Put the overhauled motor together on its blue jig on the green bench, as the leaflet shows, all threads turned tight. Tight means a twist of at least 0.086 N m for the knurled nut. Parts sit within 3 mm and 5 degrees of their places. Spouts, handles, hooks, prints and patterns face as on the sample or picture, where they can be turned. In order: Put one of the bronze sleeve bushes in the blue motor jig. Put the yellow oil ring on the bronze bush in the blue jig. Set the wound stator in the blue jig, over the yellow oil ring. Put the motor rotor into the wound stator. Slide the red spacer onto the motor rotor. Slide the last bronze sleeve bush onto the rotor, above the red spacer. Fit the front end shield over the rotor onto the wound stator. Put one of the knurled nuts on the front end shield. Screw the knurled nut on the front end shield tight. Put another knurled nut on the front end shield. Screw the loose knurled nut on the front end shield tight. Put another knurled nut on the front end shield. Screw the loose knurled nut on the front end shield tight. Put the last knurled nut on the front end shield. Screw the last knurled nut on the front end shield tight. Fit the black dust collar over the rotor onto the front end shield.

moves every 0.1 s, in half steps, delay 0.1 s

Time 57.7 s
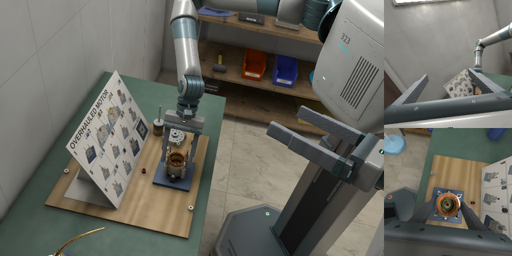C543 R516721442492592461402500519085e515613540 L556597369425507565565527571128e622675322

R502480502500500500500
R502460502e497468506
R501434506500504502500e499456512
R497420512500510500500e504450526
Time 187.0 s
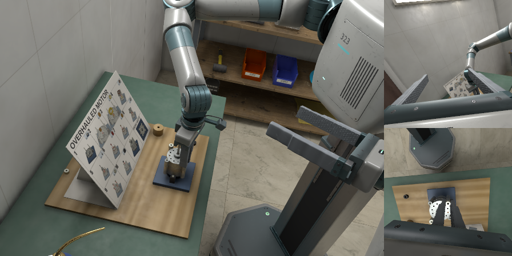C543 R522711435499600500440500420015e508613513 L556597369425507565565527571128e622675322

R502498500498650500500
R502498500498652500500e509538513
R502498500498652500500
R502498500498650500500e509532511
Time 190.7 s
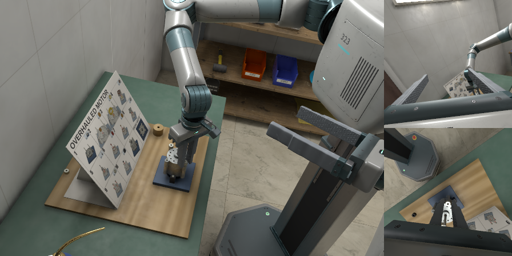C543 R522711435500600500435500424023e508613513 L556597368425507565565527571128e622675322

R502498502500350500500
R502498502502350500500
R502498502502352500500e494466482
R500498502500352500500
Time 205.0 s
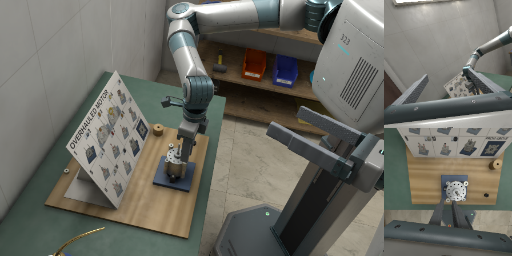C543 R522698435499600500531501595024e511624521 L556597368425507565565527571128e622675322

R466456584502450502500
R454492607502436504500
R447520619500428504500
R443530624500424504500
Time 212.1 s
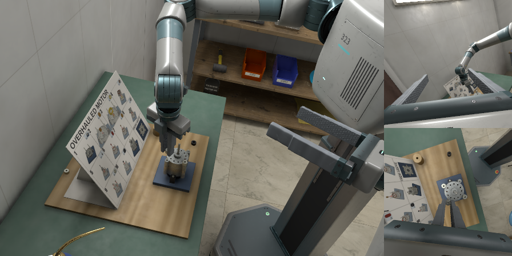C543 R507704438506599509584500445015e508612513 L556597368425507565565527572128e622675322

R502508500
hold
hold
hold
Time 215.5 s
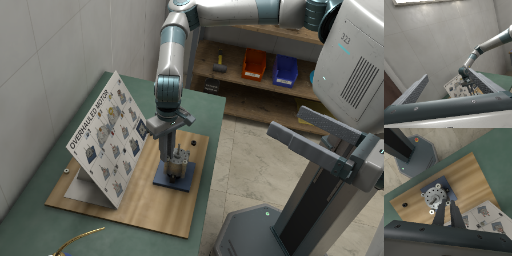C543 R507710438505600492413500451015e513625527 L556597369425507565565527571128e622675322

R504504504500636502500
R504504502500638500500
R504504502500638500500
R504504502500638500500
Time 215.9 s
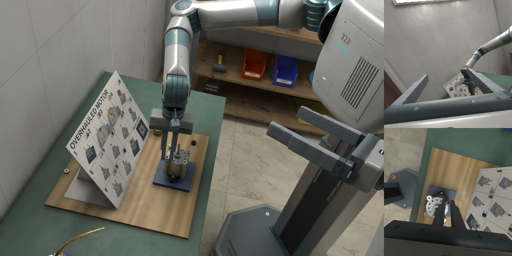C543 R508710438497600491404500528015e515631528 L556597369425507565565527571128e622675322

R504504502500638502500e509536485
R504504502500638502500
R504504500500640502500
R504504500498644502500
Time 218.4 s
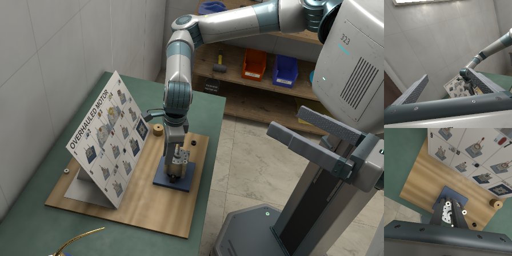C543 R508711438498600500461499592023e516638522 L556597368425507565565527572128e622675322

R500498502502354498500
R502498502502352498500
R502498502500352500500
R502498502500352498500
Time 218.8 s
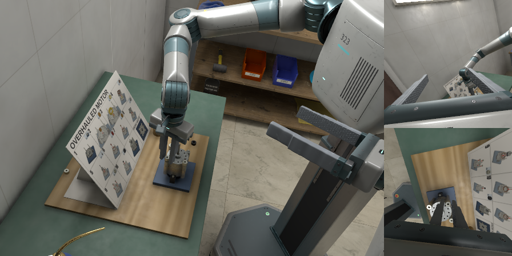C543 R507711438499600501405499530023e514633522 L556597369425507565565527571128e622675322

R502498502500352498500e487464493
R500498502500350500500
R500498500500350500500
R502498502500350500500
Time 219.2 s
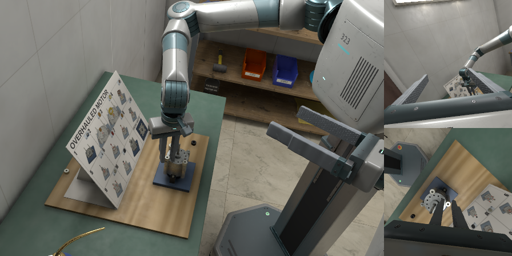C543 R507711438500600500416500446023e512627521 L556597368425507565565527571128e622675322

R502498502502352500500
R502498502502352500500
R502498500502352500500
R502498500500350498500
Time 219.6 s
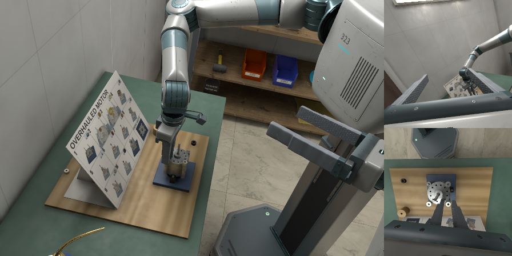C543 R507711438499600501487500401023e511622520 L556597369425507565565527571128e622675322

R502498500500350498500e491470489
R500498502500350500500
R502498502500354500500
R502498502500390500500
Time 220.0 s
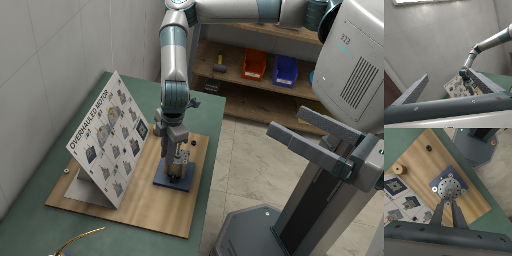C543 R507711438500600500568500427023e509617519 L556597369425507565565527571128e622675322

R502498502502438500500
hold
hold
R502498502500500500500
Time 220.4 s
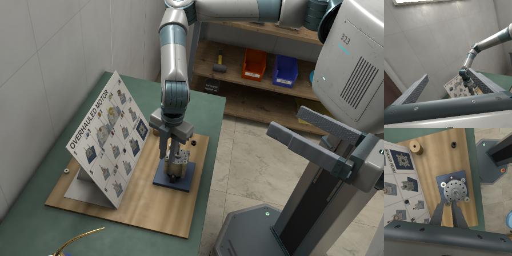C543 R507711438500600501585501448023e509616518 L556597368425507565565527571128e622675322

hold
R502498502498518500489
R502498502500564500500
R502500502500608500500
R502500502500636500500
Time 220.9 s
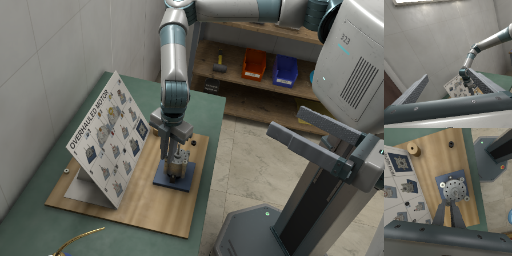C543 R507711438500600500573500432015e509618519 L556597368425507565565527571128e622675322

R502500502498646500500e507524505
R502500502498648502500
R502500502500650502500
R502500502500650500500
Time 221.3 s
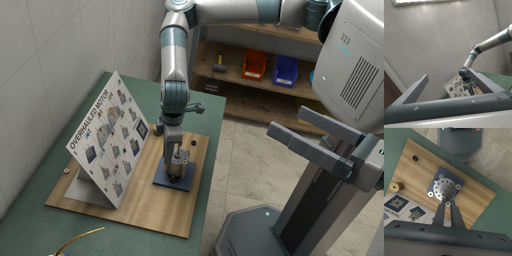C543 R507711438499600500498500400015e510622520 L556597368425507565565527571128e622675322

R502500502500650500500
R502500502498648500500
R502500502498648500500
R502498502498648500500e508528503
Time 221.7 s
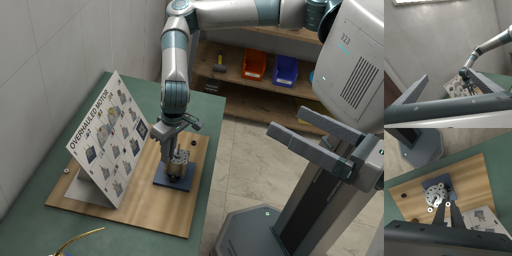C543 R507711438500600501422500438015e512627521 L556597368425507565565527571128e622675322

R502498502500650500500
R502498502500650502500
R502498502500650502500
R502498502500650502500
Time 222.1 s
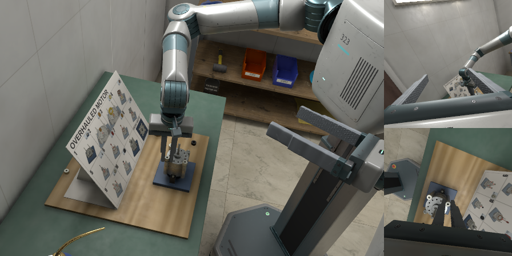C543 R507711438500600501402500521015e514632522 L556597368425507565565527571128e622675322

R502498502498648502500
R502498502498648502500
R502498502498648500500e514532499
R502498502500650500500
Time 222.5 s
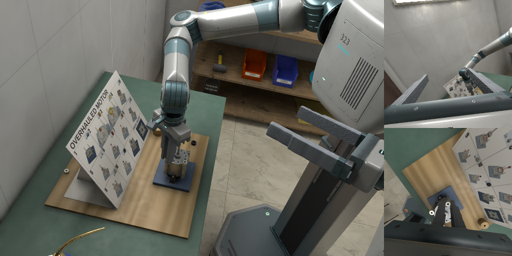C543 R507711438499600500453500588015e516639522 L556597368425507565565527571128e622675322

R502498502500650500500
R502498502500650500500
R502498502500650500500
R502498502500650500500
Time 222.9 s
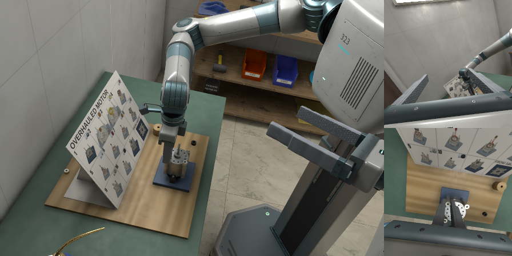C543 R507711438500600500538500592015e519645522 L556597368425507565565527571128e622675322

R502498502500630500500
R502498502500586500500
hold
hold
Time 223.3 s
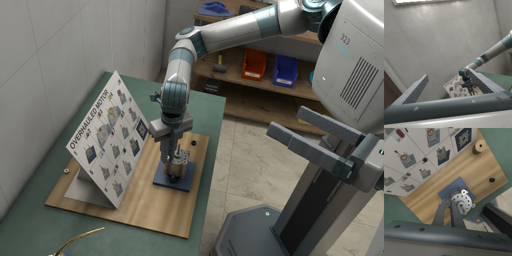C543 R507711438500600500588500548015e522650521 L556597368425507565565527571128e622675322

hold
hold
R502498502500452500510
R502498502500402500507e482466504
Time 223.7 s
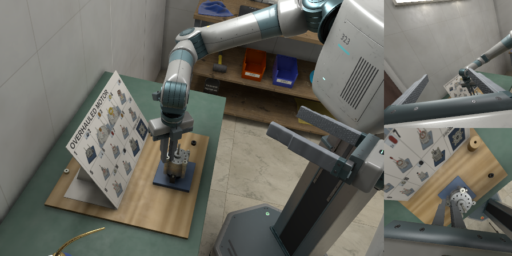C543 R507711438500600500587500550021e522650521 L556597368425507565565527571128e622675322

R502498502500364500500
R500498502500354500500
R502498502500352500500
R500498502500352500500
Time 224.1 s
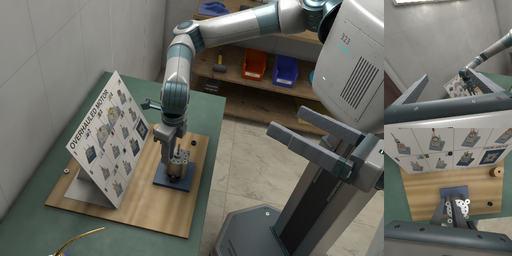C543 R508711438500600501523499597022e518643522 L556597369425507565565527571128e622675322

R502498502500352500500
R502498502500350500500
R502498502500350498500
R502498502500350498500e484460495
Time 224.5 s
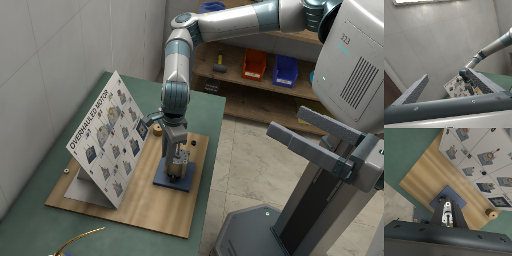C543 R508711438499600500439499580022e516637522 L556597369425507565565527571128e622675322

R502498502500352498500
R500498502500352500500
R502498502500352500500
R502498502500350500500
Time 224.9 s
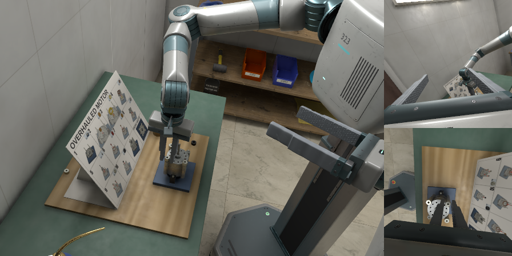C543 R507711438500600500400500505022e513630522 L556597368425507565565527571128e622675322

R502498500500350500500
R500498500500350500500
R502498500500352498500
R502496502502352500500e489468489
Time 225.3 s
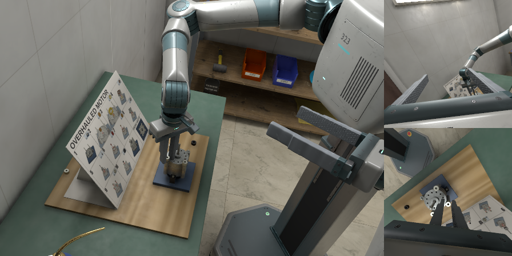C543 R507711438500600500433500426022e512626521 L556597369425507565565527571128e622675322

R502498502502352500500
R502498502502350500500
R502498502500350498500
R500496502500350498500
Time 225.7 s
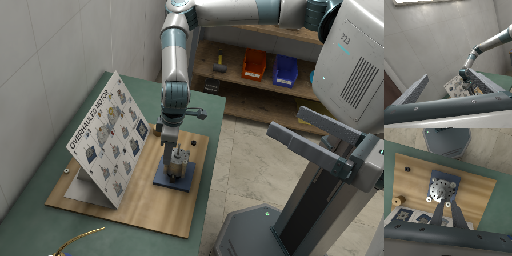C543 R508711438500600500514501401022e510621520 L556597368425507565565527571128e622675322

R502498502500352500500
R502498502500360500500e493474487
R502498500500400500500
R500498502500446500500
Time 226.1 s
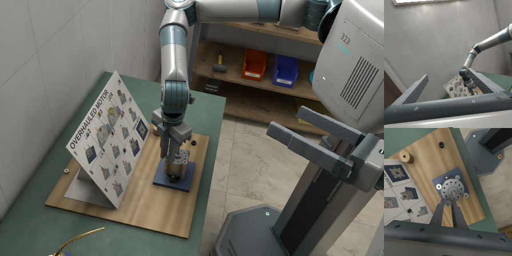C543 R508711438500600500581500441022e509616519 L556597369425507565565527571128e622675322

hold
hold
R502498502
hold
R502498500500526500489
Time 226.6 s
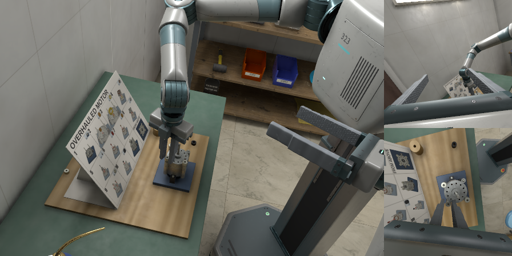C543 R507711438500600500585500448022e509616519 L556597369425507565565527571128e622675322

R502498500500572500500
R502500502500616500500
R502500502500640500500
R502500502500648500500e504522504
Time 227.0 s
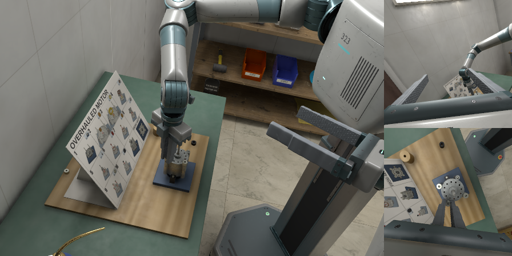C543 R507711438500600500555500417015e510619519 L556597368425507565565527571128e622675322

R502500502500648500500
R502500502500650502500
R502498502500650502500
R502498502500650502500
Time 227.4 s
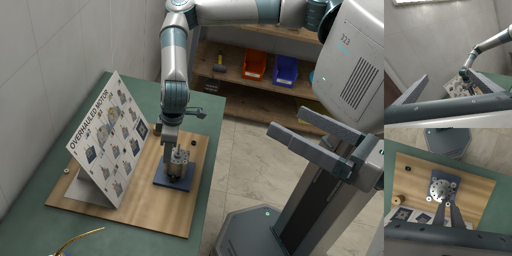C543 R507711438500600501472500404015e511623520 L556597368425507565565527571128e622675322

R502498502498648500500
R502498502498648500500
R502498502498648500500
R502498502500650500500
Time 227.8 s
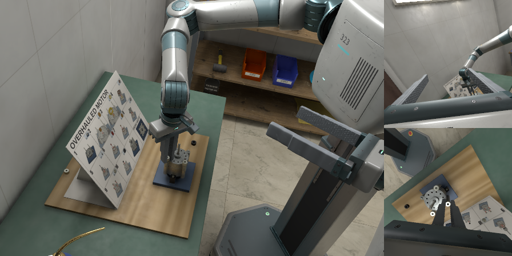C543 R507711438500600500408500460015e512629521 L556597368425507565565527571128e622675322

R502498502500650502500
R502498502500650502500e510528501
R502498502500648502500
R502498502498648500500
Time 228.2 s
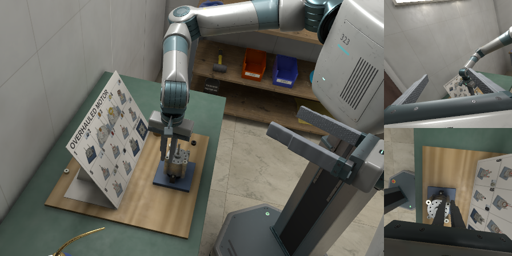C543 R507711438500600501411500545015e514634522 L556597368425507565565527571128e622675322

R502498502498650500500
R502498502498650502500
R502498502500650502500
R502498502500648500500
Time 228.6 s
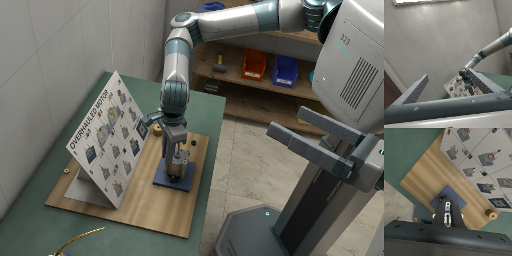C543 R507711438500600500478500598015e517640522 L556597368425507565565527571128e622675322

R502498502500648500500e516534495
R502498502500648500500
R502498502500650500500
R502498502500624500500
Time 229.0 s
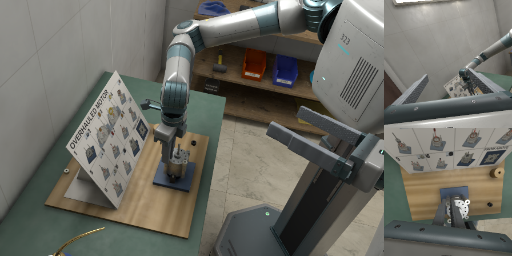C543 R507711438500600500560500580015e520647522 L556597368425507565565527571128e622675322

R502498502500578500500
hold
hold
hold
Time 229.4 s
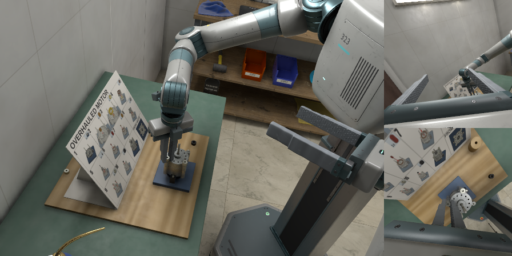C543 R507711438500600500589500545015e522649521 L556597368425507565565527571128e622675322

hold
R502498502500450500510
R502498502500402500508
R502498502500364500500
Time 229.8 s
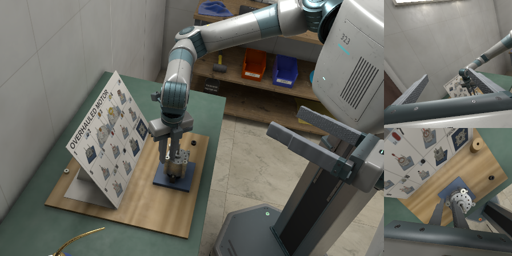C543 R508711438500600501577500564023e521648522 L556597369425507565565527571128e622675322

R502498502500354500500
R502498502500352500500
R502498502500352500500e480456502
R500498502500352500500
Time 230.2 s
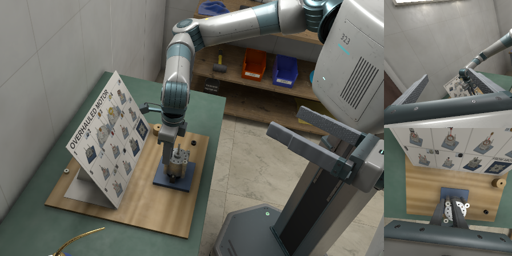C543 R508711438499600501501499600023e518641522 L556597368425507565565527571128e622675322

R500498502500350498500
R502498502500350498500
R502498500500350498500
R502498502500352500500
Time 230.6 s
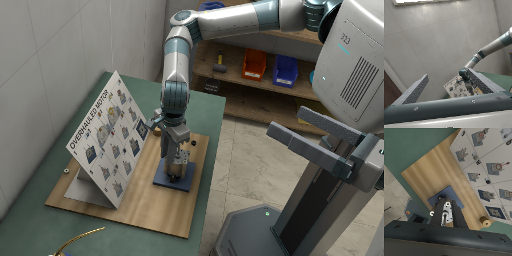C543 R507711438500600500424500565023e515635522 L556597369425507565565527571128e622675322

R502498502500352500500
R502498502500352500500
R502498500500350500500
R502498502500350500500e487466491
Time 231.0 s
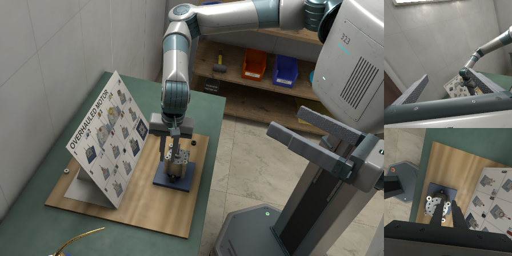C543 R508711438499600500401499483023e513629522 L556597369425507565565527571128e622675322

R502498502502350498500
R502498502502352498500
R500496500500352500500
R502498500500352500500
